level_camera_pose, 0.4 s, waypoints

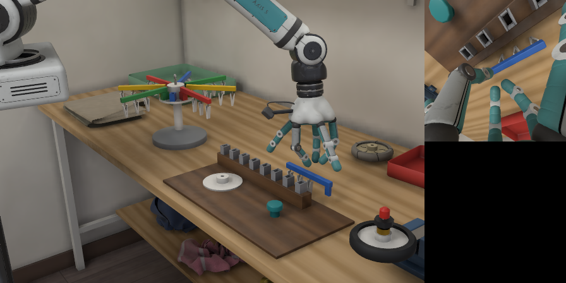R 210 510 1164, 5 99 -13, 83 3 55, 20, tips 0 -18 147, 112 -36 129, 11 15 147, -11 15 146, -109 -35 133. Base. Camera 1387, -2 36 93, 100 5 0
R553627541505599487583503555020t500500500i500500500m500500500r500500500l500500500 B500500500

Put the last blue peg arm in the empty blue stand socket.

R556629537509597480584504555020m499500499r501500500l496498496
